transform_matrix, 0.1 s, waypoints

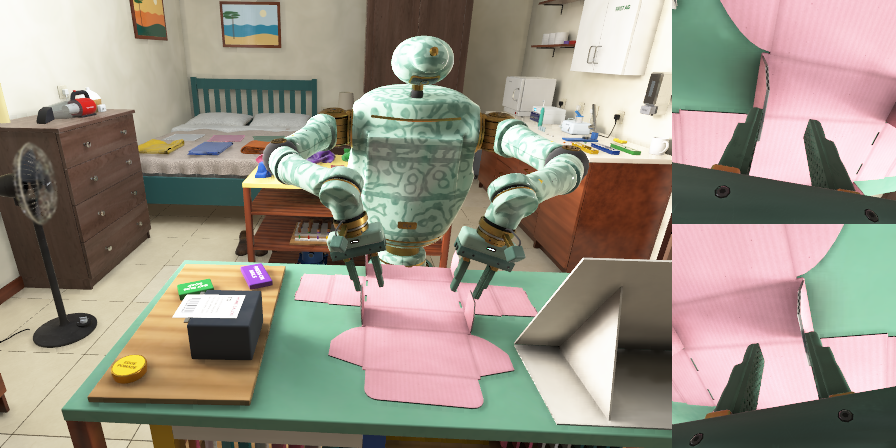R 625 -103 880, 1 29 -96, 0 -96 -29, 38. L 623 97 880, 0 -28 -96, -1 -96 28, 38. Base. Camera 1406 -89 1325, -92 -10 -37, -11 99 1
right matrix: 1.000 0.001 0.007 0.625 -0.001 -0.957 0.291 -0.103 0.007 -0.291 -0.957 0.880; gripper: 0.038
left matrix: 1.000 -0.006 0.001 0.623 -0.005 -0.959 -0.283 0.097 0.003 0.283 -0.959 0.880; gripper: 0.038
base: 0.000 0.000 0.000

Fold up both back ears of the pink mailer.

right matrix: 1.000 0.000 0.002 0.625 -0.001 -0.916 0.400 -0.090 0.002 -0.400 -0.916 0.874; gripper: 0.032
left matrix: 1.000 -0.006 0.001 0.622 -0.005 -0.919 -0.395 0.084 0.003 0.395 -0.919 0.874; gripper: 0.033
base: 0.000 0.001 -0.001
